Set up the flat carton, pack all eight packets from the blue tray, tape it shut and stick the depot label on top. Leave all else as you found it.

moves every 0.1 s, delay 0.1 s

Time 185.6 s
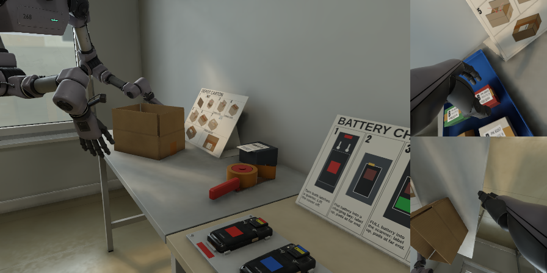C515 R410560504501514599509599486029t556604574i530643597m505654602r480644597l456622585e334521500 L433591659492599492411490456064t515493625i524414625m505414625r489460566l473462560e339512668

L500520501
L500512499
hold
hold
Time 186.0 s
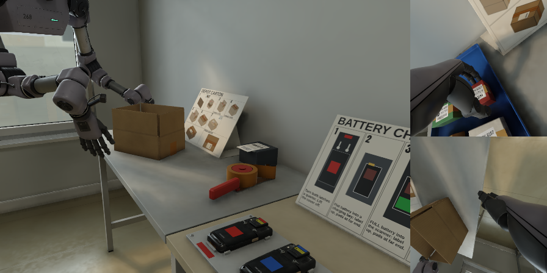C515 R410560505501514599509599486029t556604574i530643597m505654602r480644597l456622585e334521500 L433599659492599492411489455064t515493625i524414625m505414625r489460566l473462560e340516662

L500500501
Li500502500m500502500
Lt500497500i500505500m500505500
Lm500505500
Lt500496500i500505500m500505500
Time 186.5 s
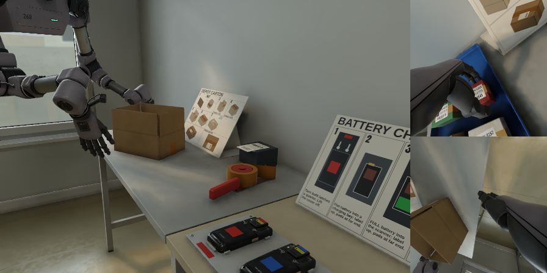C515 R410560505501514599509599486029t556604574i530643597m505654602r480644597l456622585e334521500 L433599659492599492411490455060t515492625i524417625m505417625r489460566l473462560e340516662

Lt500497500i500505500m500505500
Lt500496500i500505500m500505500
Li500505500m500505500
Lt500496500i500505500m500505500
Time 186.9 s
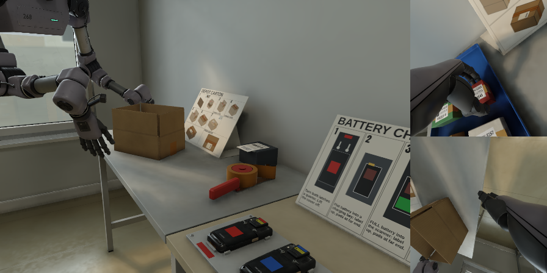C515 R410560505501514599509599486029t556604574i530643597m505654602r480644597l456622585e334521500 L433599659492599492411490455050t515488625i523423625m505423625r489460566l473462560e340516662

Lt500496500i500505500m500505500
Lt500499500i500501500m500501500
Lt500492499i500503500m500503499r500500499l500500499
Lt501485498i500505499m500506498r500500497l500500497
L500496500t501481497i499508498m500508497
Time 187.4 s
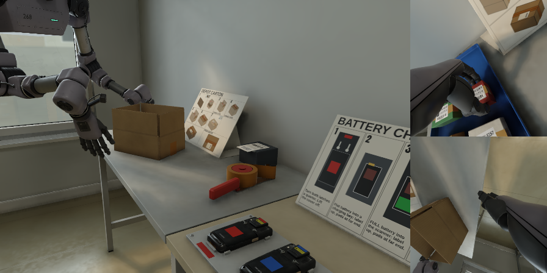C515 R410560505501514599509599486029t556604574i530643597m505654602r480644597l456622585e334521500 L433599659492599492411490455048t515488625i523425626m505425626r489460566l473462559e340516662

L502477501r500500497
L503457499501502499500t501481497i499511498m500511497r500500497l500500498
L503447491502508499500l500500498
L502451480503514499500r500500497l500500498
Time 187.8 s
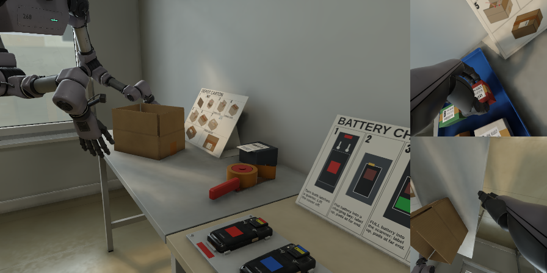C515 R410560505501514599509599486029t556604574i530643597m505654602r480644597l456622585e334521500 L434590659493599493411491456045t515485624i523426625m505425625r489460562l473462556e339512668

L502458473504518499500r500499497l500500498
L501463472504520499500
L500467475505520498500i499510498r500499497l500499498
L500468476505520498500
